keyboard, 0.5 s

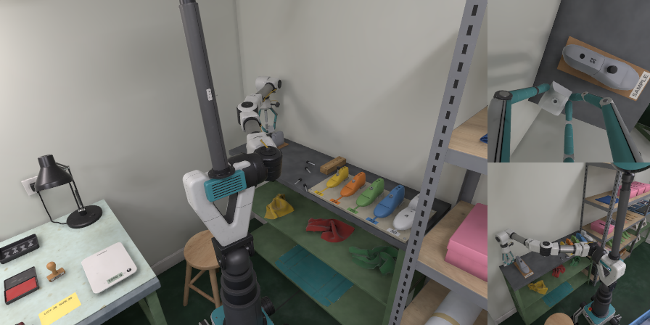R 75 752 1708, 2 100 1, -86 2 -51, 33, tips 0 -51 199, 6 4 200, -8 5 200. Base. Camera 813, -4 49 87, 100 9 0

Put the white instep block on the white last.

> d50 r42 s83 e26 x15
